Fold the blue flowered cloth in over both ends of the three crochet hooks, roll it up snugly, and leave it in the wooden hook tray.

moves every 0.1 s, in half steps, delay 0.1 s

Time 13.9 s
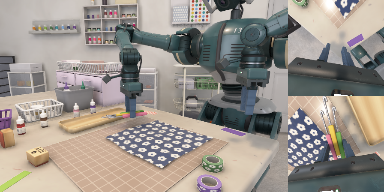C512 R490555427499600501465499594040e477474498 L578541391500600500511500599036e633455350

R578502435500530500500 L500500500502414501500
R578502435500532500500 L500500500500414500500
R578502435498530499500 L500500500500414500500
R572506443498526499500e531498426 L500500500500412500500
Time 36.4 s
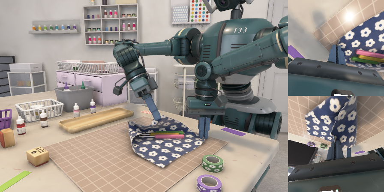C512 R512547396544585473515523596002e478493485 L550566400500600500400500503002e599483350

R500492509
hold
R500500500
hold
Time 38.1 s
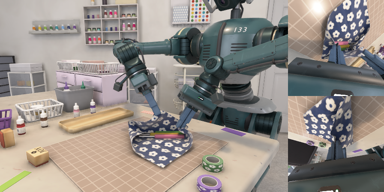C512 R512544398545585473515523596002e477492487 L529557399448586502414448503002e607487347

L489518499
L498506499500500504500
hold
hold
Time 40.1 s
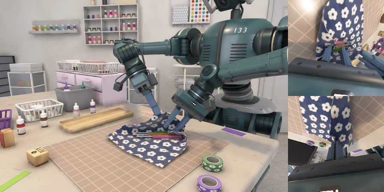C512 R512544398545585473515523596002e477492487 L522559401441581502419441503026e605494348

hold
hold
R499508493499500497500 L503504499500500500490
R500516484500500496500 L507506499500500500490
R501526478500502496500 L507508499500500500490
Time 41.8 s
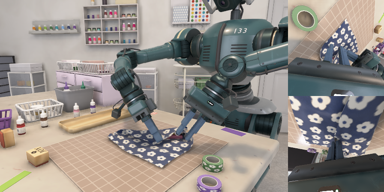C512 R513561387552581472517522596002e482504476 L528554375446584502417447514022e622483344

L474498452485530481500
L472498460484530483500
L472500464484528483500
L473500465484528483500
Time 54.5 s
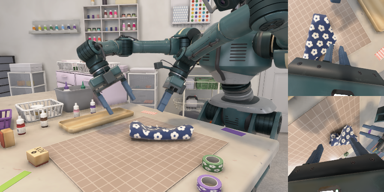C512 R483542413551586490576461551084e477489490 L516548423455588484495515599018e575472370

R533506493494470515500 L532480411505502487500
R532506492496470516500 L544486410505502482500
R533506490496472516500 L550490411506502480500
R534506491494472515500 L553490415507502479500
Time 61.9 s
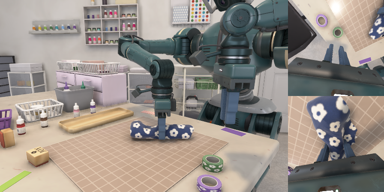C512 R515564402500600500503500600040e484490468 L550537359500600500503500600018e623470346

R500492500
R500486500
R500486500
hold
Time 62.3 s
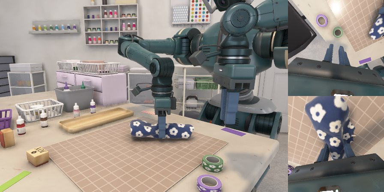C512 R515562402500600500503500600040e484489468 L550537359500600500503500600018e623470346

hold
hold
hold
hold
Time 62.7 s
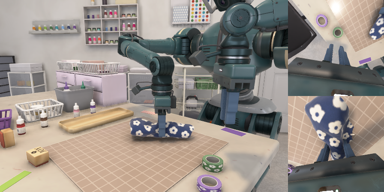C512 R515562402500600500503500600040e484489468 L550537359500600500503500600018e623470346

hold
hold
hold
hold
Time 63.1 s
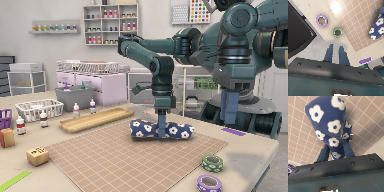C512 R515562402500600500503500600040e484489468 L550537359500600500503500600018e623470346

hold
R499498497
hold
hold
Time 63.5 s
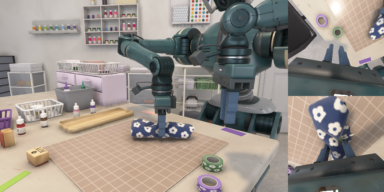C512 R515562404500600501503499600041e484489469 L550537359500600500503500600018e623470346

hold
hold
R501500498500500500490
R501506503502500501490
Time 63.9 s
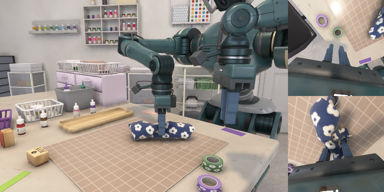C512 R515561402500600500503500600032e484488468 L550537359500600500503500600018e623470346

R501504503502500501490
R501504503500500500490
R499504502500500500490
R501514507503500499490
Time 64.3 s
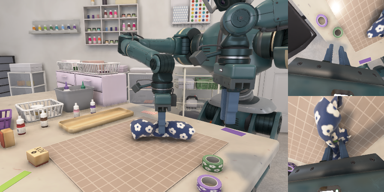C512 R515561402500600500503500600020e484488468 L550537359500600500503500600018e623470346

R502506501501500498490
R501506503501500498490
hold
hold
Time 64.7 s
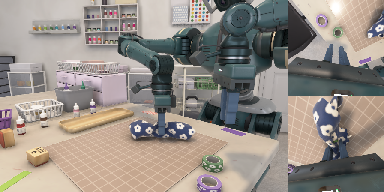C512 R515561402500600500503500600019e484488468 L550537359500600500503500600018e623470346

hold
hold
hold
hold
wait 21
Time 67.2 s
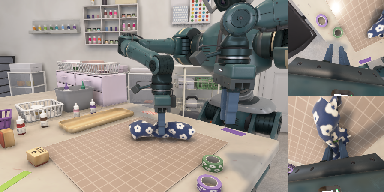C512 R515561402500600500503500600019e484488469 L550537359500600500503500600018e623470346

hold
R502506501e505480491
Re508454489
Re513448484
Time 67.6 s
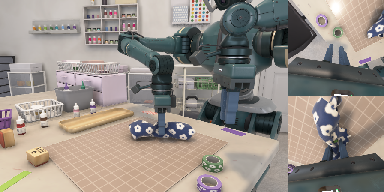C512 R515561402500600500503500600019e484486468 L550537359500600500503500600018e623469346

Re515452485
R501506503e517450484
Re513468489
R501506503
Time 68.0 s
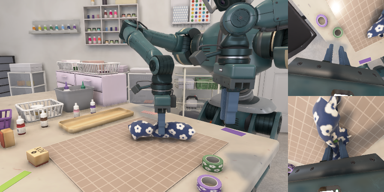C512 R515561402500600500503500600019e487475465 L550537359500600500503500600018e623470346

hold
hold
hold
R501478503
R498448504500498500500
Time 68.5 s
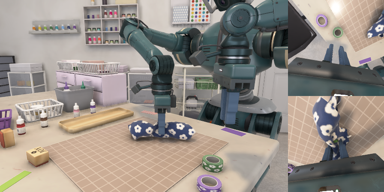C512 R515561402500600500503500600019e488473464 L550537359500600500503500600018e623470346

R489430508498496499500
R475432516496490498500
R452452531491482495500
R433476544486476492500
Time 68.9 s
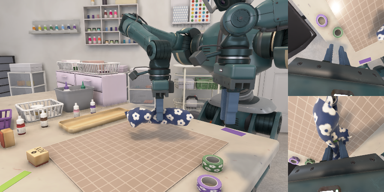C512 R512548404501600498499502600019e486467471 L550537359500600500503500600018e623470346

R423490550484472491500
R423496550483470493500e474518599
R422496551485470494500
R422494551485470494500
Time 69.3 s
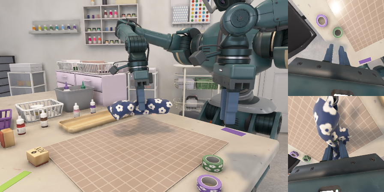C512 R496545415508599488479514597019e479470492 L550537359500600500503500600018e623470346

R423494550484470491500
R425496550484470491500
R424496552485472494500
R427496551485472494500e505516550
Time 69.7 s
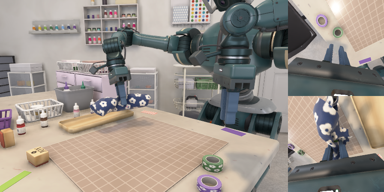C512 R479543426518596478459527587019e477477511 L550537359500600500503500600018e623470346

R435508545487474495500
R447522540490478497500
R462538532495484502500
R471546528498488504500
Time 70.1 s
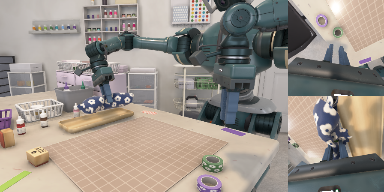C512 R465545436526593473445537575019e478481520 L550537359500600500503500600018e623470346

R477546522500490504500
R481542519500492504500
R482538520500492504500
R482536520502494505500
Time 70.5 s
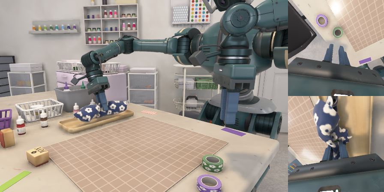C512 R460555442526593474438536570019e477485521 L550537359500600500503500600018e623470346

R483530516500494504500
R486522513
R492524511502498501500
hold
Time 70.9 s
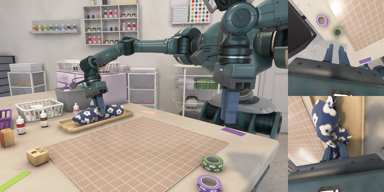C512 R456559445524594475435535567020e478487522 L551537359500600500503500600018e623470346

hold
hold
hold
R496512507504500500513
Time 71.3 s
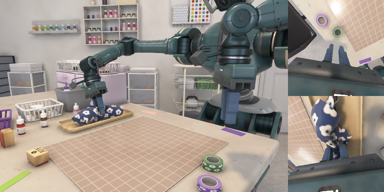C512 R456559445524594474434535566019e478488522 L551537359500600500503500600018e623470346

R493502510503500499527
R491496509
R491492509500500500519
R492486507
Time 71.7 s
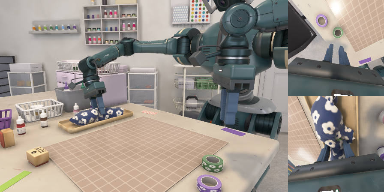C512 R454560447524594475434535567044e478488523 L550537359500600500503500600018e623470346

R493476505502500501500
R494460506506500506500e503474504
R496446512512500511500
R508440518517500516500
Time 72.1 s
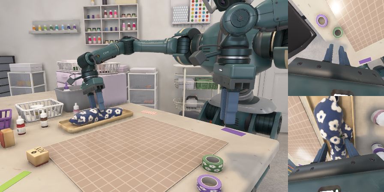C512 R453554448522595477433532567054e478485523 L550537359500600500503500600018e623470346

R528440529518500517500
R547446539519500519500
R560454544521500520500
R554464538518500517500
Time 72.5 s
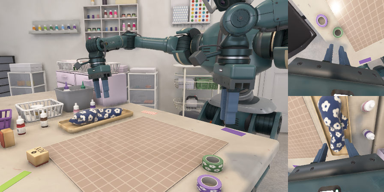C512 R458541454509599490431514571054e480479529 L550537359500600500503500600018e623470346

R539474528512500511500
R521486516506500506500
R507496504504500502500
hold
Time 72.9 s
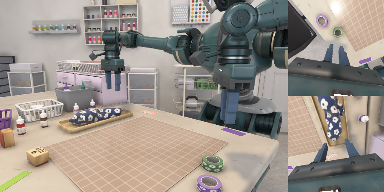C512 R467535461499600499430500571054e483478535 L550537359500600500503500600018e623470346

hold
R485518485501500498519
R470538468
R461550459
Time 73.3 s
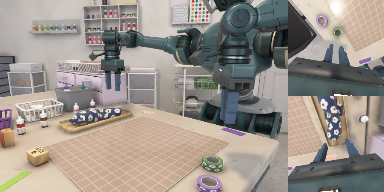C512 R466537460500600500430500572059e482477533 L550537359500600500503500600018e623470346

R459552458e483502448
R464550462e485506451
R470548468e489510458
R480546478e493514471
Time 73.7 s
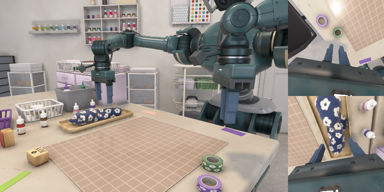C512 R457548451500600501430499572073e478478521 L550537359500600500503500600018e623469346

R491542488e496510482
R497540496
R500538500
R499540502
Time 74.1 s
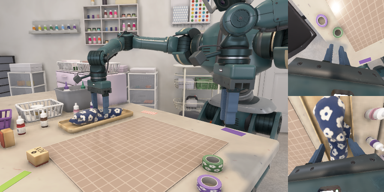C512 R455557447500600501430500572073e477481516 L550537359500600500503500600018e623470346

R500536500
R500522500
hold
R500502500498500499500
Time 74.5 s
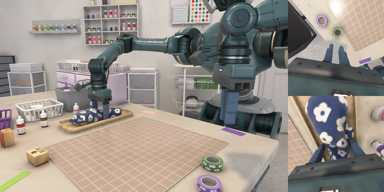C512 R455564447500600501430499572073e476484514 L550537359500600500503500600018e623470346

R500502500498500499465
hold
hold
hold
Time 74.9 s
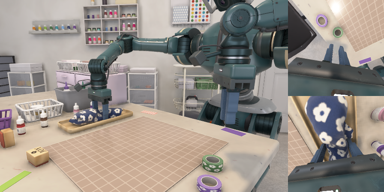C512 R454564447499600500430500572061e476484515 L550537359500600500503500600018e623470346

hold
hold
hold
hold
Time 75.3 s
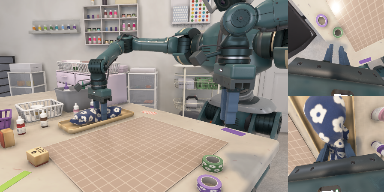C512 R454564447500600500430500572042e476484515 L550537359500600500503500600018e623470346

R502472501500500500495
R506446497500502500500
R532450479500512500500
R559470459501524498500
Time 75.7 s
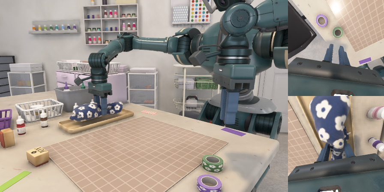C512 R456557447500600500432500573039e477482516 L550537359500600500503500600018e623470346

R574486447500530500500e497482460
R581498443500532500500
R583504443500534500500
R584504441500534500500
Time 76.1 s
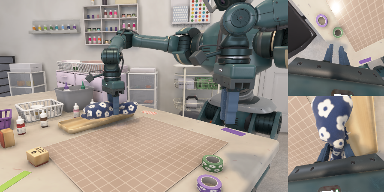C512 R473555435500600500450500587039e476478508 L550537359500600500503500600018e623469346

R584504441501534498500
R583504443501534498500e508494427
R583504443500534500500e511490429
R583502443500534500500e516494424
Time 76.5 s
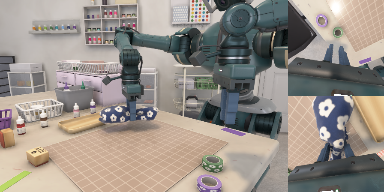C512 R491556422500600501474499597039e477478493 L550537359500600500503500600018e623470346

R581502443498534499500e519498426
R575504445498532499500e522500430
R557510453500524500500
R536516463500514500500
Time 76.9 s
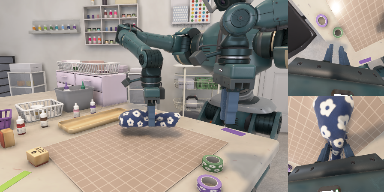C512 R508557410500600500498500600038e481477477 L550537359500600500503500600018e623469346

R517522468498508499500
R506524472
R503526474
R501524478
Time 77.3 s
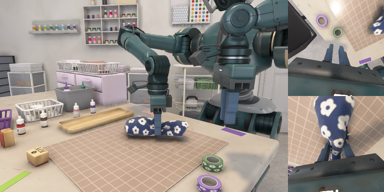C512 R512562403500600500503500600038e484480468 L550537359500600500503500600018e623469346

R498516487
hold
R500502500
hold
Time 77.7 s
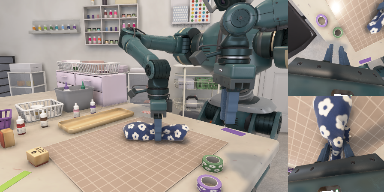C512 R512564400500600500503500600038e486482465 L550537359500600500503500600018e623469346

hold
hold
R499500502500500500512
R499496502500500500518
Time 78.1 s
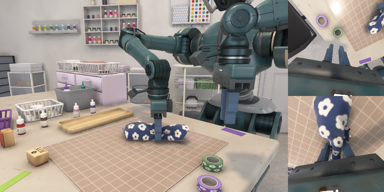C512 R512564400500600500503500600038e486482465 L550537359500600500503500600018e623469346

R500484500
R500468500
R499460502
R500458504500500500488
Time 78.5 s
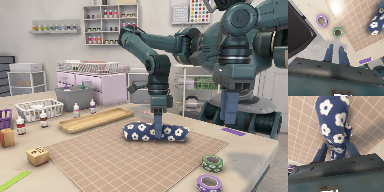C512 R512559400500600500503500600056e486481466 L550537359500600500503500600018e623469346

R497460519
R495466534
R494476536
R497488530
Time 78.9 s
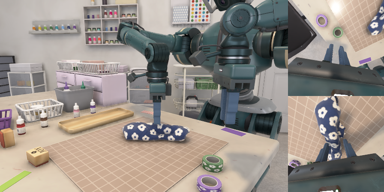C512 R511551405500600499503501600044e484476471 L550537359500600500503500600018e623469346

R499496515
R500500504
hold
hold
R489520512502500501484
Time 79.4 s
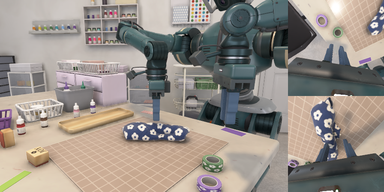C512 R511550408500600500503500600044e482474475 L550537359500600500503500600018e623469346

R479538523e491514518
R481540519e491514516
R490534510e495510509
R497532505
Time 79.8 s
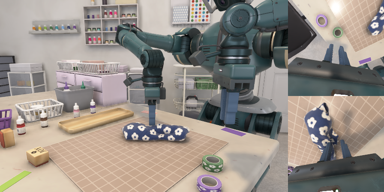C512 R507557412500600500503500600028e481477477 L550537359500600500503500600018e623470346

R499532502500500500500
R500534500
R501542503503500499493
R499528497
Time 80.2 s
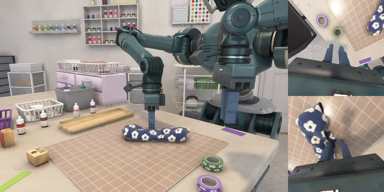C512 R507564412500600500503500600028e481480477 L550537359500600500503500600018e623470346

R501508494500500500490
R501508494
R500508496503500499494
R501508494
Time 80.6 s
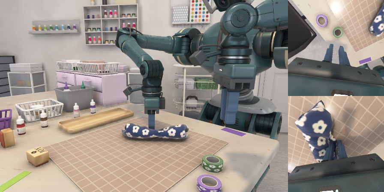C512 R507565410500600499503501600010e481481476 L550537359500600500503500600018e623470346

R500508496503500499495
R499508493
R501508494
hold
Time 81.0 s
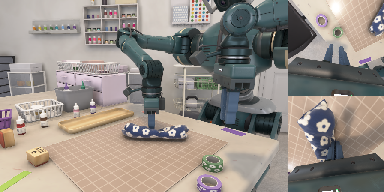C512 R507565409500600499503501600002e482482474 L550537359500600500503500600018e623470346

hold
hold
R500480500
R499450497
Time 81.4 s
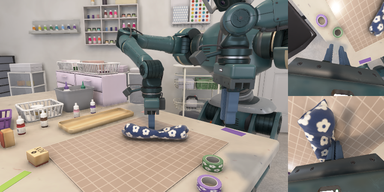C512 R507564409500600500503500600002e482482474 L550537359500600500503500600018e623470346

R500428484
R502424471
R502436451
R501452435
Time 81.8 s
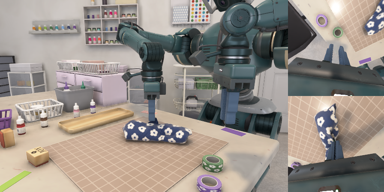C512 R507550404500600500503500600002e483476474 L550537359500600500503500600018e623470346

R501470426
R500488420
R500510420
R502526421
